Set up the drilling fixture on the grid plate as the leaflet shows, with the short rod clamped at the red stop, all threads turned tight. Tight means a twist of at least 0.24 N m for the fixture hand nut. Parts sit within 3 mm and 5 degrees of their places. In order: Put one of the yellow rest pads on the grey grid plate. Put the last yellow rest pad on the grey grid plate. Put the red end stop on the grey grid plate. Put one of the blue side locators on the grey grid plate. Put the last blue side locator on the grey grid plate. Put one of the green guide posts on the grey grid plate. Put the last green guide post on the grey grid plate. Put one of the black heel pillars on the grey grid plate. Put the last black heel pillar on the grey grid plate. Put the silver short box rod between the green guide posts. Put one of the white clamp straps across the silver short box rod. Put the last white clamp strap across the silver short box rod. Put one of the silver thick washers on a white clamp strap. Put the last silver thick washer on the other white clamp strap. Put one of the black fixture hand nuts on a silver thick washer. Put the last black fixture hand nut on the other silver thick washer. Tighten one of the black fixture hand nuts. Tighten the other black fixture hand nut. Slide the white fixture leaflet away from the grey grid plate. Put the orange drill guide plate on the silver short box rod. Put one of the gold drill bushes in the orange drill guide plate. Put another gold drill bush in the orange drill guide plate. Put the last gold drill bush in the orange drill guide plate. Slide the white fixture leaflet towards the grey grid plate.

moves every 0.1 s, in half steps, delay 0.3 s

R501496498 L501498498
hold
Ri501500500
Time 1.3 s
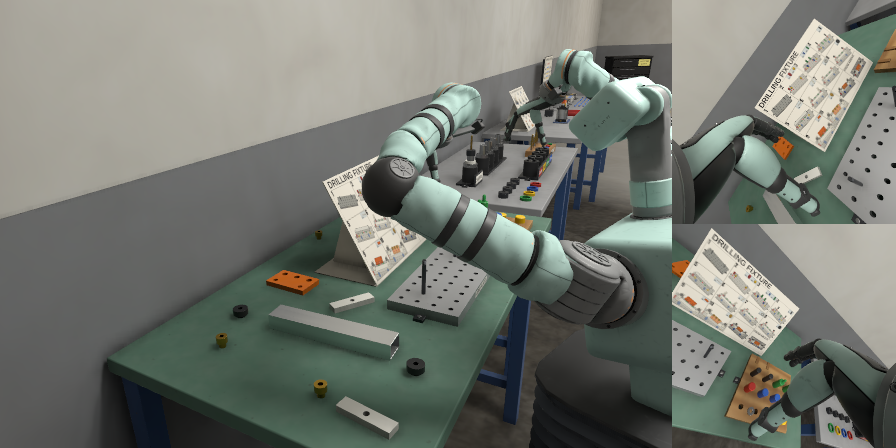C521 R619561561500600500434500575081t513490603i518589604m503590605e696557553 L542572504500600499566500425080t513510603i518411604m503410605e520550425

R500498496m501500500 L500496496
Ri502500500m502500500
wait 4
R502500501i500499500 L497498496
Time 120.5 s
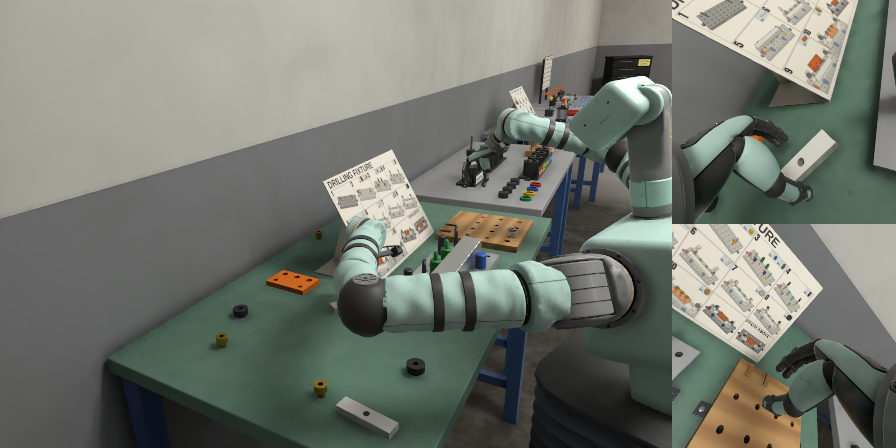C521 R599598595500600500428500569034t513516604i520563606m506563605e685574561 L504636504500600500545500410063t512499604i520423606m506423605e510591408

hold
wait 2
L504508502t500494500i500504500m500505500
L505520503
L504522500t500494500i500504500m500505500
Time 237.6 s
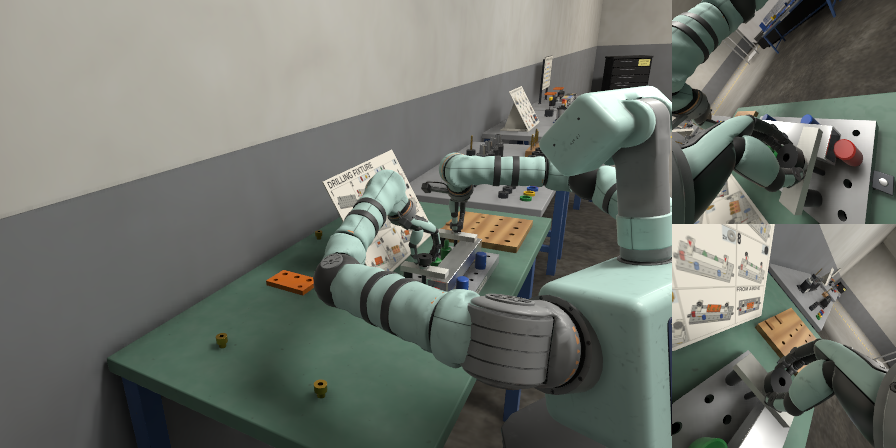C521 R576617557498600499550502587027t513520604i521559605m505560605e638573508 L546617505500600500406500465027t514480604i520440606m505440605e499592431

R504494493501506498500t504521494 L505496496499506502500
Rt504515496i498492498m500492498
R503494495
hold
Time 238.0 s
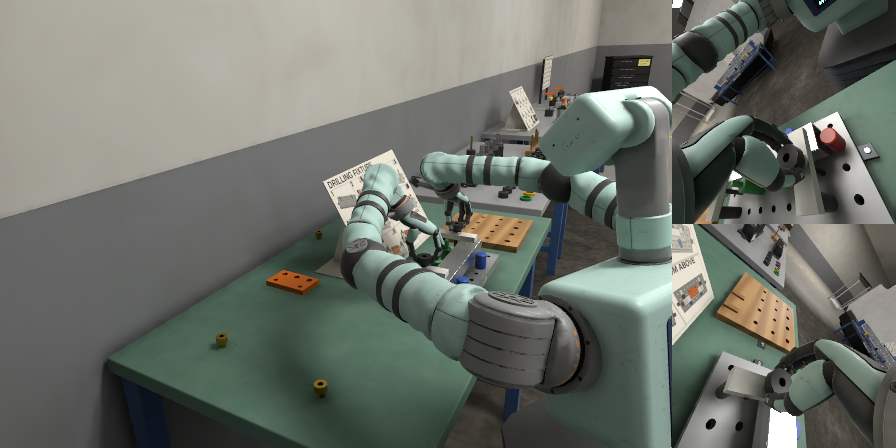C521 R576617557499600500583501556027t512520604i521559605m505560605e620572501 L546617505501600501400501510027t514480604i520440606m505440605e511590440

Rt502513497i499493499m500494498 Lt501482495i499510497m500508497
R503496495500496500500t501506499i500497499m500497499 L502496496500498500500t500492498i499504499m500504499
R503496495500492500500t500499500i501500500m500501500 L502496496500494500500t500501500i500499500m500499500
R503496495500486500500i500501500m500501500 L502496496500486500500
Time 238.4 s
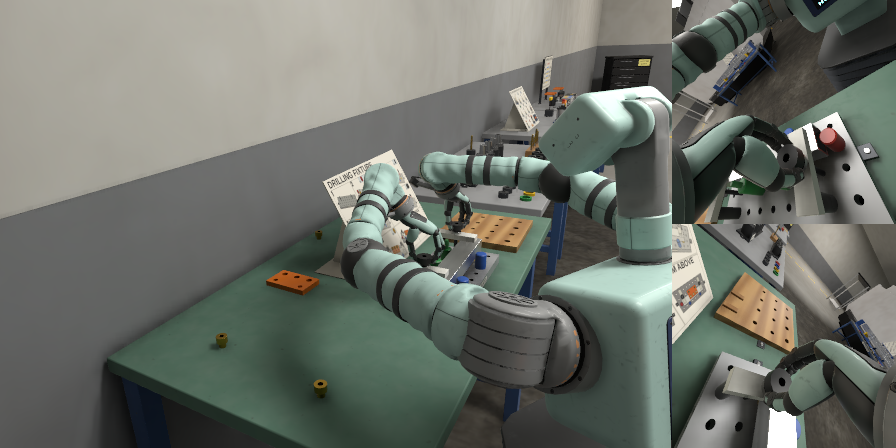C521 R576617557500600500583500556028t513520604i520560605m505560605e620572501 L546617505500600500401500510027t514480604i520440606m505440605e511589441

R502496496500476500500t499498500i500502500m500502500 L502496496500474500500t500501500i500498500m500498500
R502496496500446500500t499498500i499502500m500502500 L502496496499446502500t501501500i500497500m500498500
R502498496499414502500t499495500i500504500m500504500 L500498496499414502500t501504500i500495500m500495500
R505496496499398502500t499494500m500504500 L502496496500398500500t501505500i500495500
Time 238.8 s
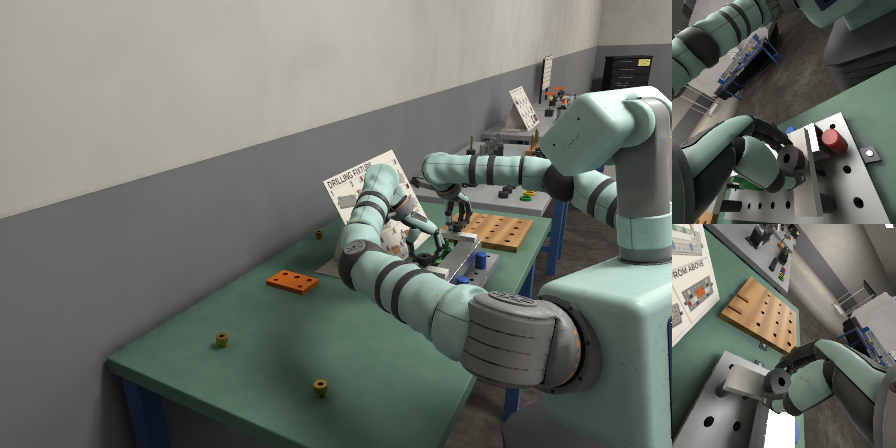C521 R576617557500600500578500563031t514518604i521561605m505562605e622572502 L546617505500600500400500502031t513483604i520439605m505439605e510590440

R505494496499394502500t500496500i500503500 L502496496503394499500t500504500
R501496498499394502500t500498500 L502496496503394499500t499502500i500499500e465480464
R501498498500394500500 L501498498501394498500
R503498499500392500500 L501498498501394498500
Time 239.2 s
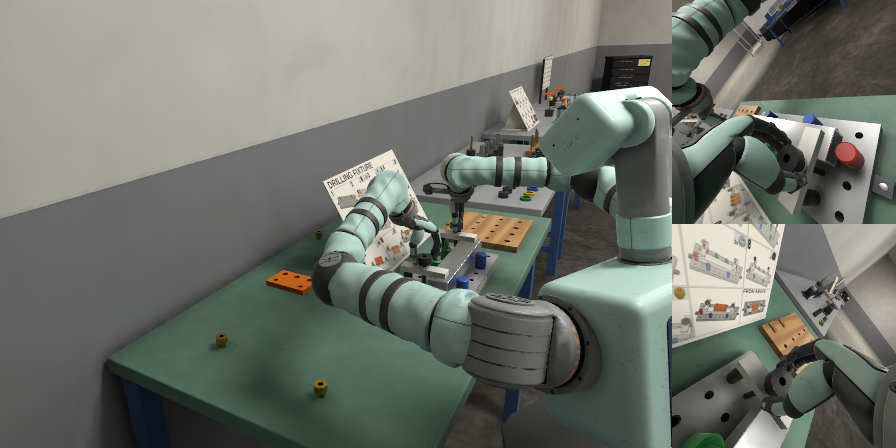C521 R576617556500600499524501597040t513513605i521565605m505566605e640574508 L546617505499600499420499440040t514487604i520434605m505434605e498591431

R503498499499392502500 L501496498501394498500
R503496499498394504500 L501496498500394500500
R502496501499394502500 L501498498500394500500
R500498500499394502500 L501496498499394502500
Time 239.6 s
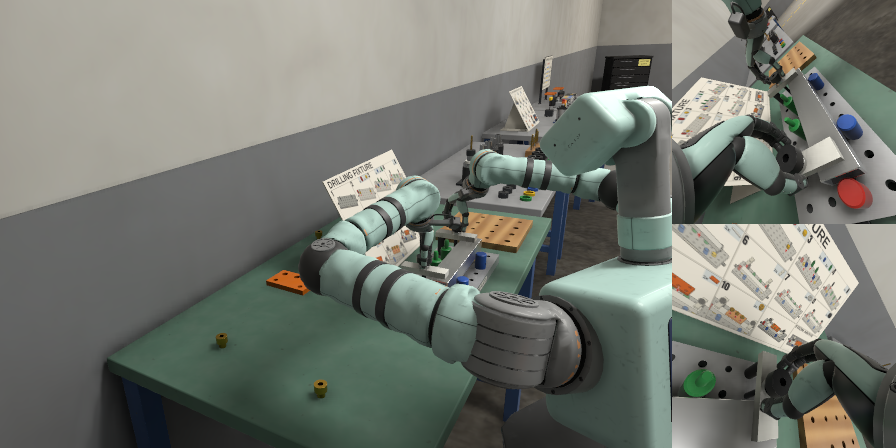C521 R576617556502600500445501584042t513512604i520566605m505566605e657581510 L546617505500600499488499401041t513488604i520434605m505434605e494583426

R499498497499394502500 L499496497499394502500
R499498497499408502500 L499496497499406502500
R499496497500426500500 L500494496499424502500
R497494496503434499500 L500494496499434502500
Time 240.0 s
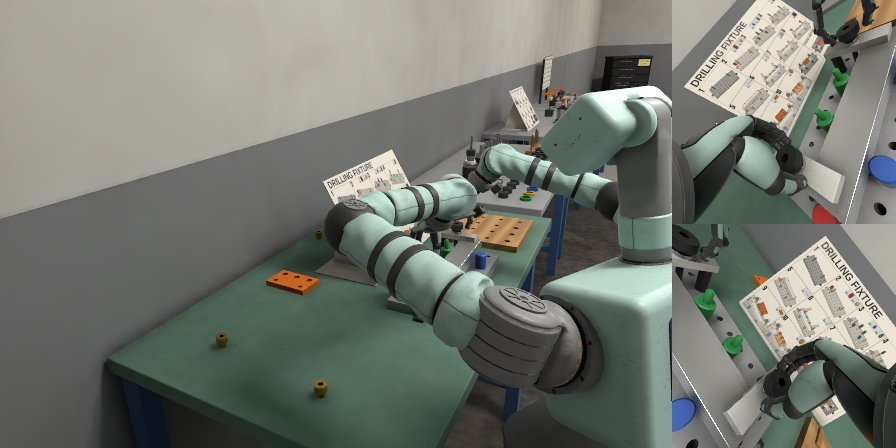C521 R577617557501600500402501518042t513512604i520566605m505566605e657588510 L547617505501600500564499423041t513488604i520434605m505434605e504569434

R499496493503450499500 L500494496499450502500
R500498491501476498500 L500496496499476502500
R502496492
hold
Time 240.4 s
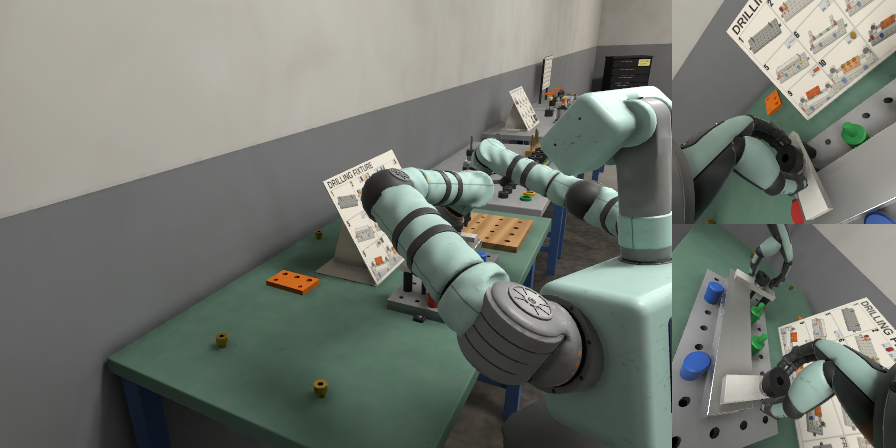C521 R576617557499600500407499463042t513512604i520566605m505567605e638586509 L547617505500600500595500469041t513488604i520434605m505434605e520559440

hold
R502496492500504500500t500506500i500494500m500494500 L499496497500504500500t500494500i500506500m500505500
R502496492500506500500t500512500i500489500m500489500 L499496497500506500500t500488500i500511500m500511500
R502498492501510498500t500504500i500498500m500498500 L499496497500508500500t500496500i499502500m500502500
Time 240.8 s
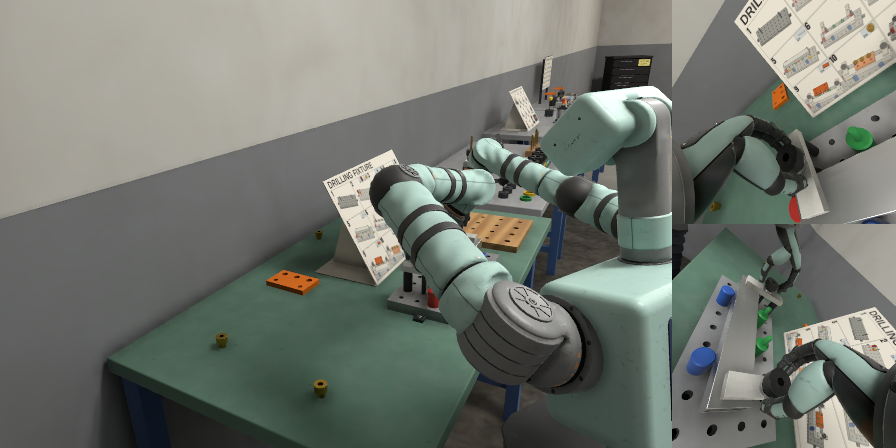C521 R576617557500600500410500457042t513512604i520566605m505567605e632583507 L547617505500600500597500475041t513488604i520434605m505434605e524557441

R502496492501514498500t500510498i499496499m500496498 L500498496501514498500t501490498i499504499m500503499
R503496495500520500500t502518495i499494498m500494497 L502498496500522500500t501483495i499507498m500506497
R501496494499534502500t503522493i499490497m500490496 L500496496500534500500t501479494i499511498m500510497e465526493
R501496494500564500500t503520494e577514508 L499496497501562498500t501482495i499510498
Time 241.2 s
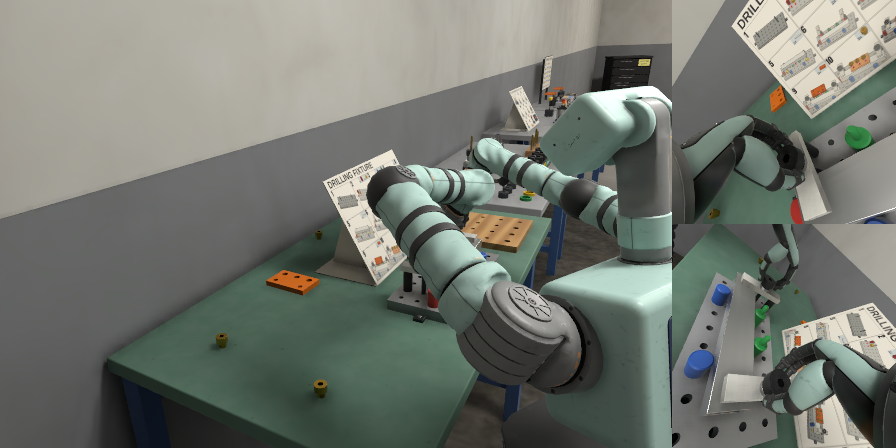C521 R576617557501600500408501461031t513517605i521560606m505561606e635585508 L546617505500600500596500471030t513482605i521439606m505439606e523557441

R501496494500592500500t504521494i498489498m499488497 L497496496501590498500t501480494i498513497m500512496
R499496493502604501500 L498496495500604500500
R500496496502606501500 L499496497500608500500i499511497
R500496496501606503500 L499496497501608498500
